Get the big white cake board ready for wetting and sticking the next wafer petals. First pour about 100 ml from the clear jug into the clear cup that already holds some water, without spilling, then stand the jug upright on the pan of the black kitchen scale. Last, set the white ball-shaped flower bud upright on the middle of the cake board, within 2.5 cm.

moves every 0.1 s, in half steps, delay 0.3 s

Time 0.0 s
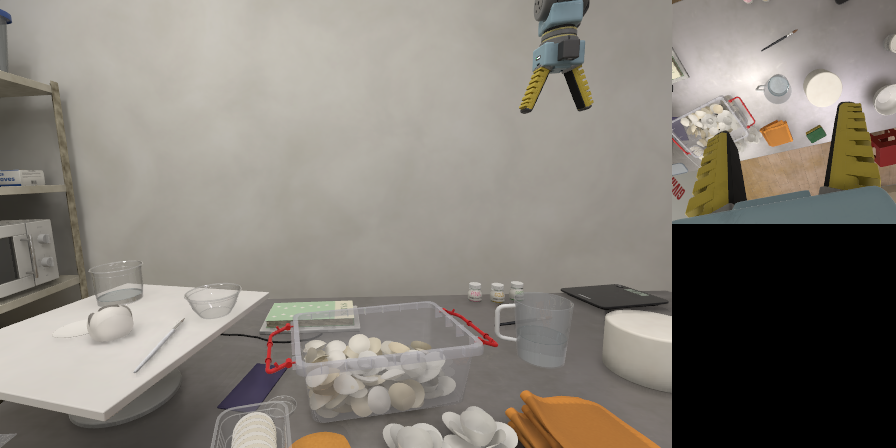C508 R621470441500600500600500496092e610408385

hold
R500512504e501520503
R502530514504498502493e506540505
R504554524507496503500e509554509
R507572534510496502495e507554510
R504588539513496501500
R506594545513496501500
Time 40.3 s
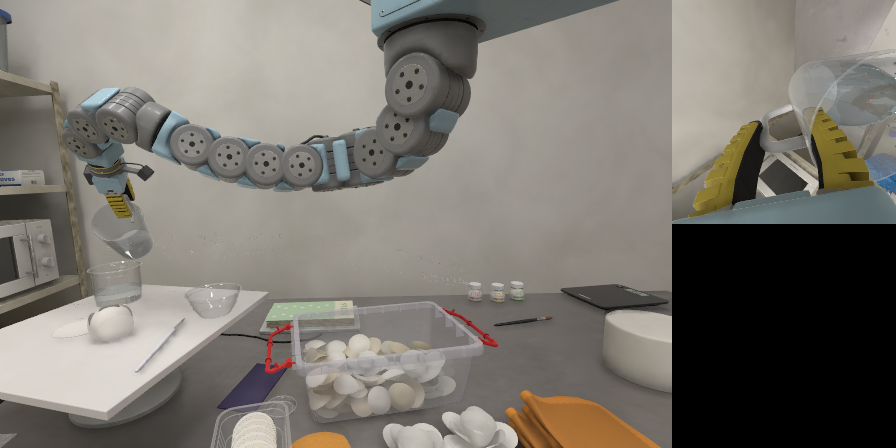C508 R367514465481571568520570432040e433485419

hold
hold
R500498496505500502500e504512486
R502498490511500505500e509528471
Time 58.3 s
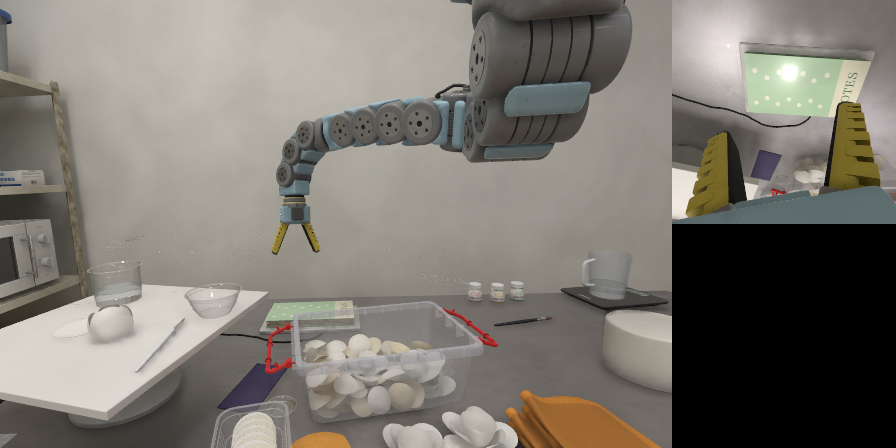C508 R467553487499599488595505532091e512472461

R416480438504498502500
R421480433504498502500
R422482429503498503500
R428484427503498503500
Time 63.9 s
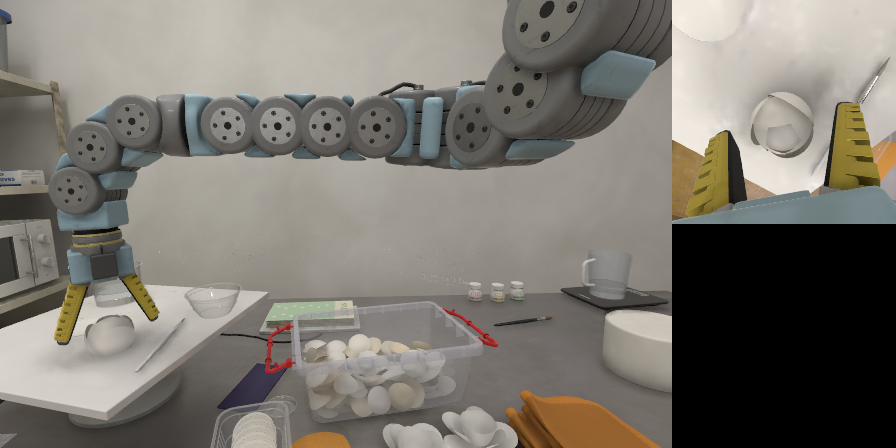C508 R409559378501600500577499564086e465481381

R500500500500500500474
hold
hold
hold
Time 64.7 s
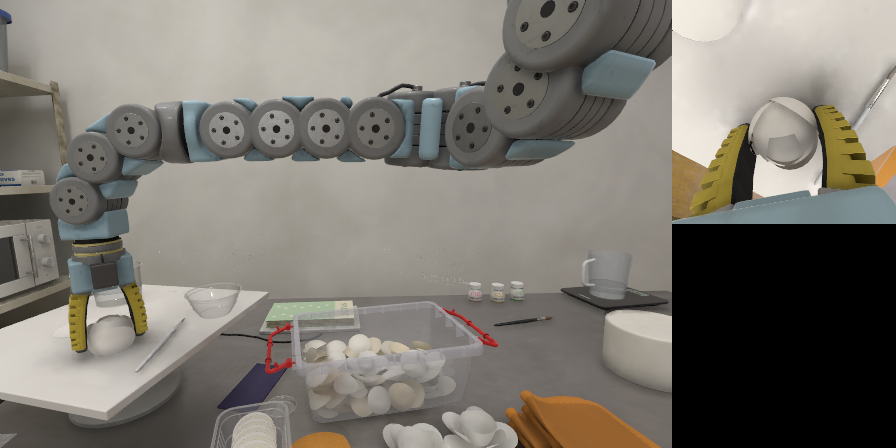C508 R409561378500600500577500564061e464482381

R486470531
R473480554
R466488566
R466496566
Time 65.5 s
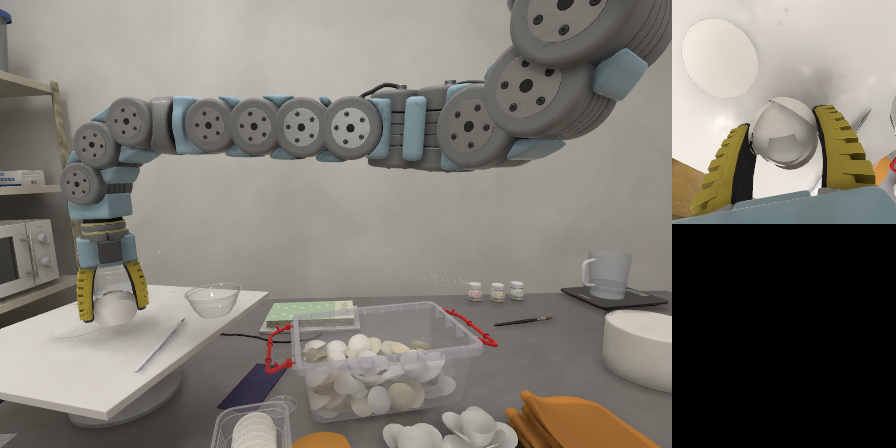C508 R401555394501600499577500564061e458480387

R485514528
R488526517
R494528508
R498524504
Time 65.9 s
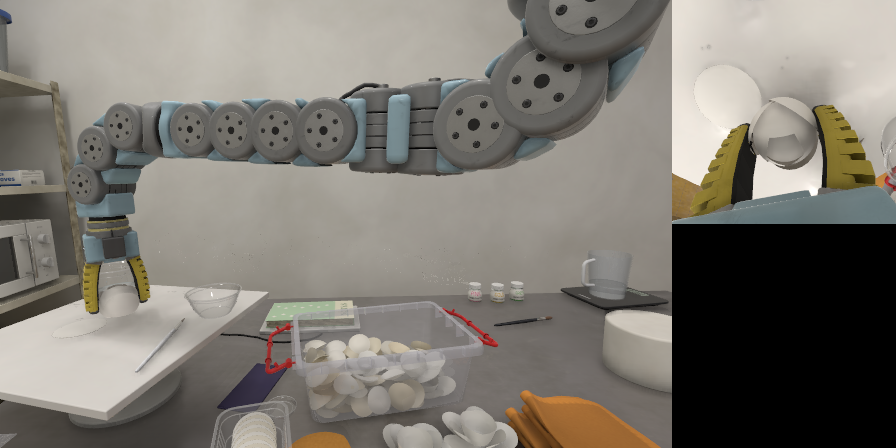C508 R397557403500600499577500564061e451482388

R501516503
hold
hold
hold
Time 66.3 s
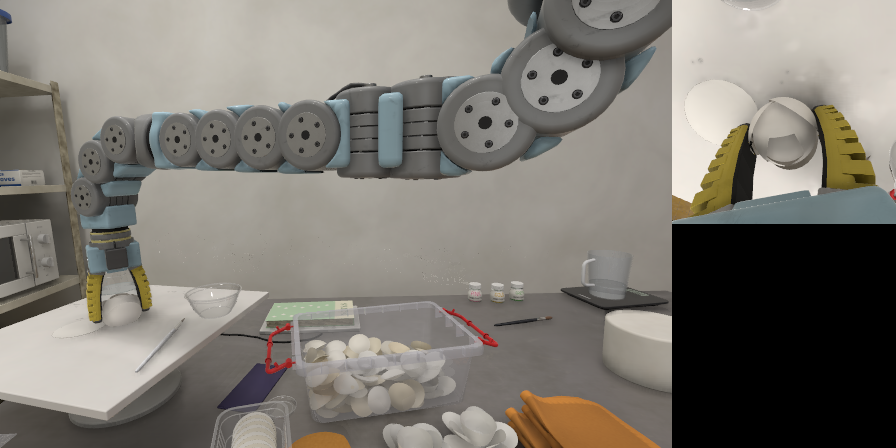C508 R397561405500600500577499564061e449486385

R499502497499500502517
hold
hold
hold
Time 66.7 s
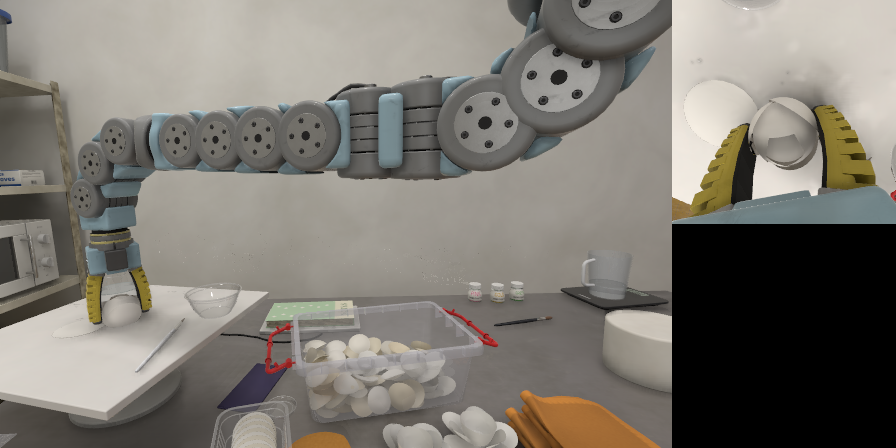C508 R396561404500600500577500564065e450487386

R501496503
R499484502e490460493
R500468500e488438492
R496450498e495436498
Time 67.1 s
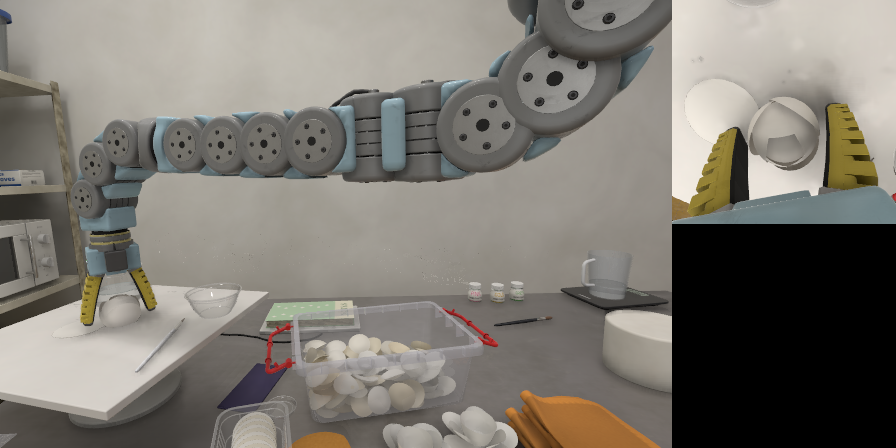C508 R396562404500600500577500564079e450487386

R502444501501500498509e497440501
R499434497e500442500
R501426498500500500507e501446498
R501434503
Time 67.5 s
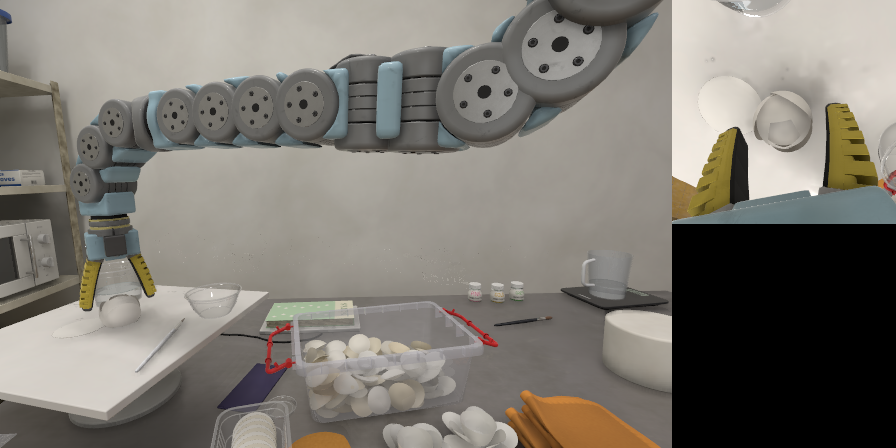C508 R396553405500600500577500564080e449477386

R499450502
R500472500
hold
hold
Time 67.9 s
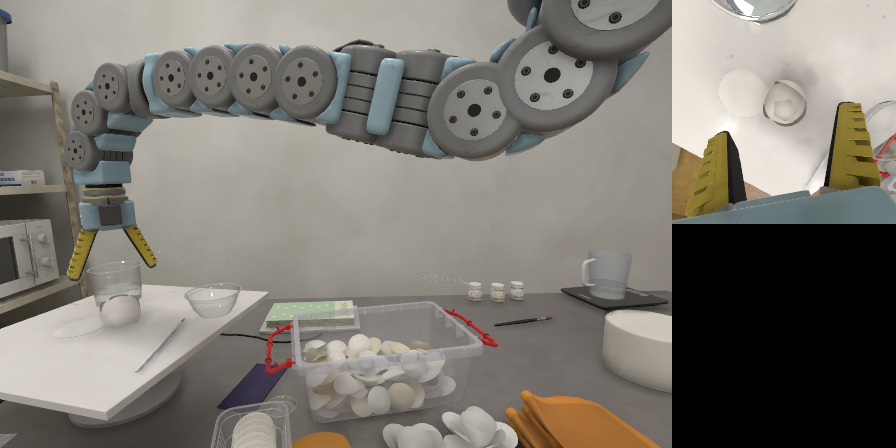C508 R396539404500600500577500564092e449463385

hold
hold
hold
hold
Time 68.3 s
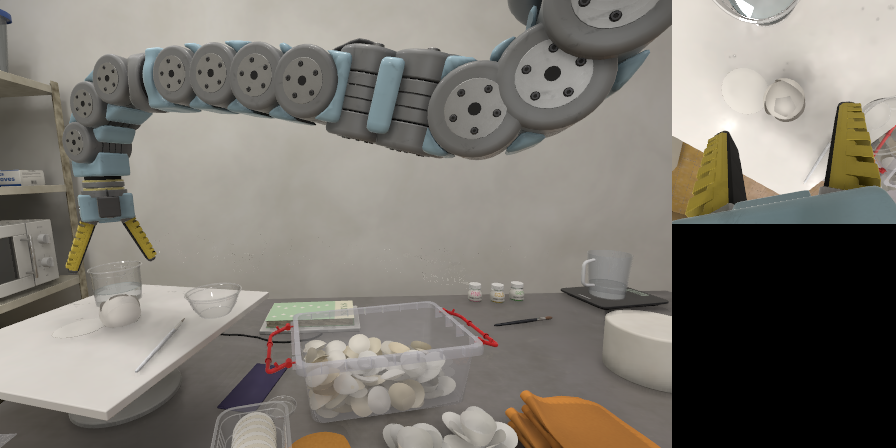C508 R396538404500600500577500564092e449463385

hold
hold
hold
hold
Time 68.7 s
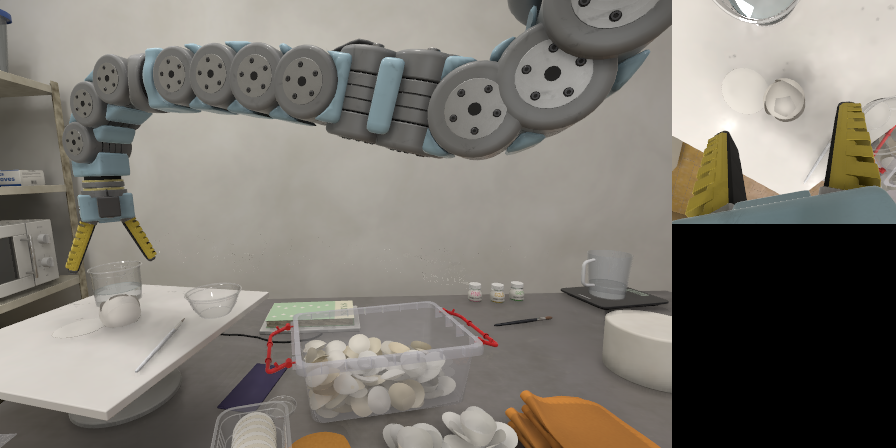C508 R396538404500600500577500564092e449463385

hold
hold
hold
hold
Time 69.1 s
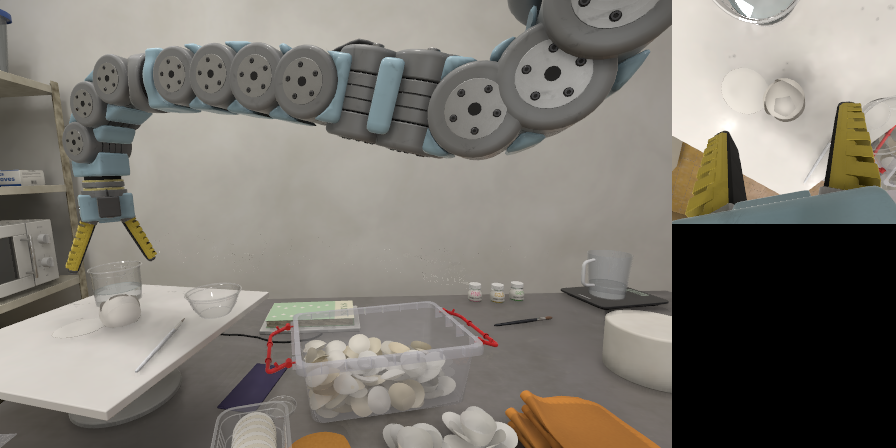C508 R396538404500600500577500564092e449463385

hold
hold
hold
hold
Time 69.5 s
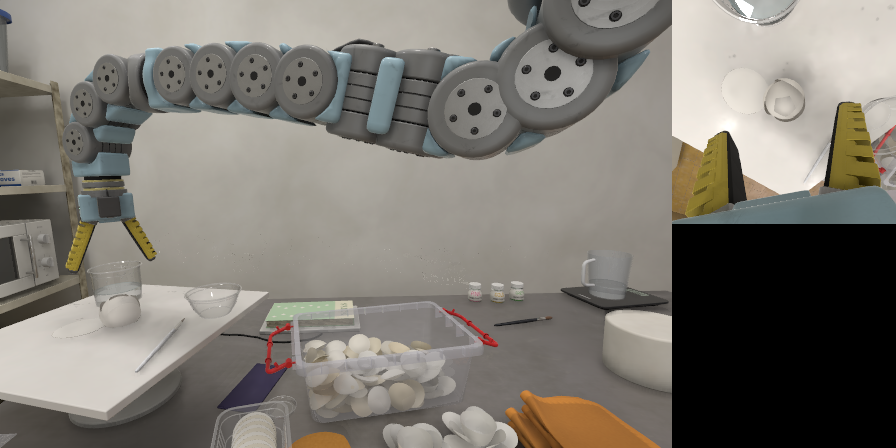C508 R396538404500600500577500564092e449463385

done
